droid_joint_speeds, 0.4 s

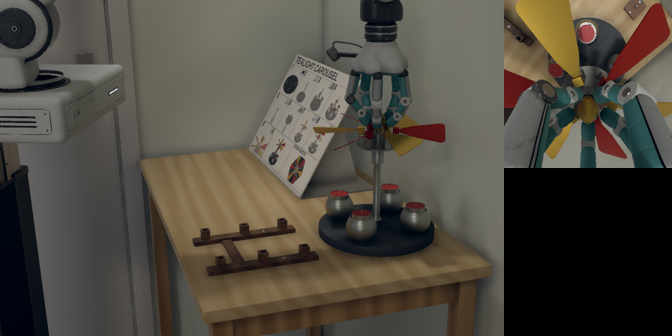R joints -16 45 77 0 59 3, 679 177 1020, 0 0 -100, 97 22 0, 31, tips 0 -23 146, 23 -7 146, 14 19 146, -14 19 146, -23 -8 146. Torso joints 758. Base. Camera 655 -1158 1357, -16 94 -31, 99 16 -3

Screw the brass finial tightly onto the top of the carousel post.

[0.00, 0.00, 0.00, 0.00, 0.00, -1.95, 0.80, 0.000, 0.000, 0.000, 0.000, 0.000, 0.000, 0.000, 0.000, 0.000, 0.000, 0.000, 0.000, 0.000, 0.000, 0.000, 0.000, 0.000, 0.000, 0.000]
